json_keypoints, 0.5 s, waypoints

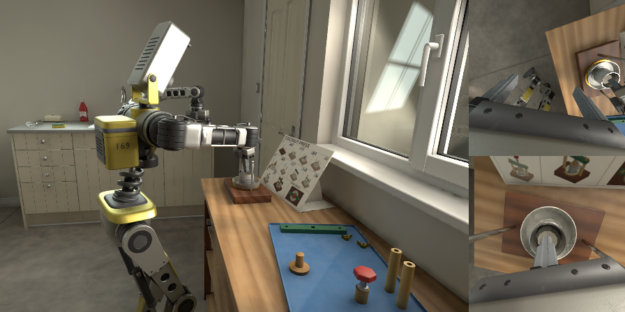R 543 29 125, 20 1 -98, 2 -100 -1, 0. L 388 251 281, 0 0 -100, 59 -81 0, 110. Base. Camera -327 -1094 546, 56 79 -24, 82 -57 3
{"right": {"points": [518.0, 28.1, 242.1, 542.3, 39.3, 124.7, 542.8, 19.3, 124.6]}, "left": {"points": [387.7, 250.9, 400.8, 426.3, 198.4, 281.0, 350.0, 303.6, 280.7]}, "base": [0.0, 0.0, 0.000]}

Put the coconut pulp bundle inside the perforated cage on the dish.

{"right": {"points": [517.0, 28.3, 225.5, 541.3, 39.4, 108.1, 541.7, 19.4, 108.0]}}
